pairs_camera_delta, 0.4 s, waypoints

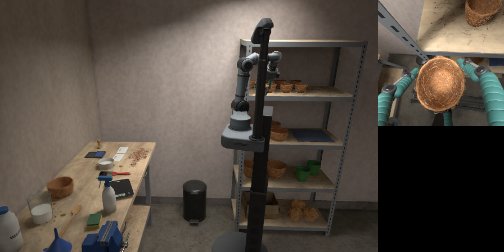R 569 -284 2164, -11 65 75, 74 -45 50, 102. Base. Camera 1006, 0 -94 -33

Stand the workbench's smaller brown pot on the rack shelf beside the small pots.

position x=+0 y=+0 z=+0 grip=-2 | base forward=-122 left=-32 turn_left=-4.9
